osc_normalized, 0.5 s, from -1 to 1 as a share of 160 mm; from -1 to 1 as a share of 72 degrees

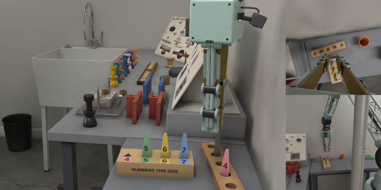R 721 302 138, 2 0 -100, -30 -96 -1, 26. Camera 665 -353 375, -13 95 -28, 99 14 1

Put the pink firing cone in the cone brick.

[0.168, -0.063, -0.151, 0.007, -0.006, -0.105, 0.70]
